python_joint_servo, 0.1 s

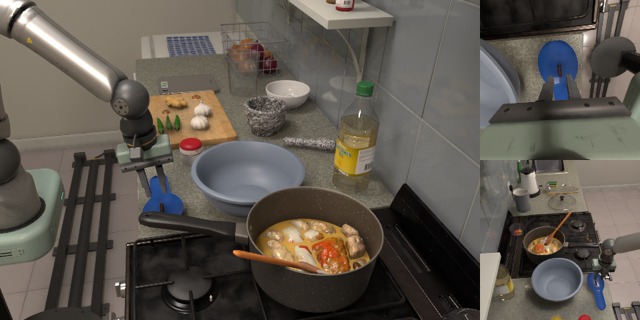R joints 32 5 6 120 3 48 63, 416 -171 69, 13 -1 -99, -99 0 -13, 25. Torso joints 449. Camera 434 -1007 649, 18 83 -53, 98 -20 0
arm.servo_j([0.557, 0.081, 0.109, 2.100, 0.052, 0.837, 1.092])
arm.gripper.move(0.025)
torso.move(0.449)

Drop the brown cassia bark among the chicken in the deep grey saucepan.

arm.servo_j([0.556, 0.089, 0.108, 2.105, 0.051, 0.823, 1.091])
